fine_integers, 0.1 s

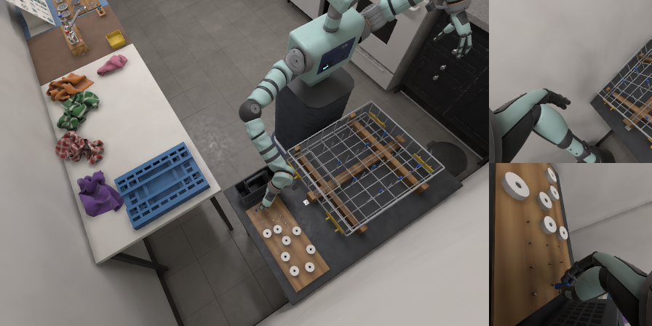R 432 -627 908, -30 -17 -94, 50 -86 0, 4, tips 13 31 104, 20 47 105, 5 48 105. L 438 150 1366, 0 0 -100, -100 0 0, 81, tips 13 10 103, 18 -89 104, 3 -90 105. Base. Camera 773 -806 2101, -42 16 -89, 52 85 -10
43183,-62669,90784,29042,7837,-5131,357,1298,3119,10428,2006,4676,10513,534,4795,10531,43791,14984,136595,-22208,22189,15,8060,1270,1032,10331,1783,-8905,10426,343,-8954,10524,0,0,0

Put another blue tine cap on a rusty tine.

43516,-60722,94166,28844,8399,-5090,0,1306,3471,10336,1918,4519,10516,534,4614,10429,43755,15043,136599,-22214,22194,0,8060,1270,1032,10331,1783,-8905,10426,343,-8954,10524,9,3,0
